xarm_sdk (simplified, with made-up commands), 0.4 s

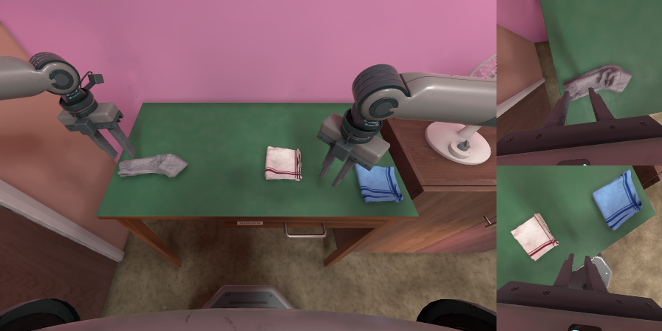R 440 -213 220, 0 0 -100, -71 -70 0, 27. L 548 381 183, -2 -9 -100, 1 -100 9, 47. Base. Head 0 54. Camera 127 1 711, 58 0 -81, 0 -100 0
right.set_servo_cartesian([440.0, -212.7, 220.0, -179.8, 0.2, -45.3])
right.set_gripper_position(177)
left.set_servo_cartesian([548.4, 380.7, 183.4, 174.6, 1.3, 0.2])
left.set_gripper_position(312)
base.move(0.0, 0.0, 0.0)
head.move(0.1, 54.4)

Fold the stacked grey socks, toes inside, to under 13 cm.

right.set_servo_cartesian([440.5, -212.6, 219.8, -179.8, 0.2, -45.3])
left.set_servo_cartesian([538.6, 406.7, 178.0, 177.7, 0.0, 11.3])
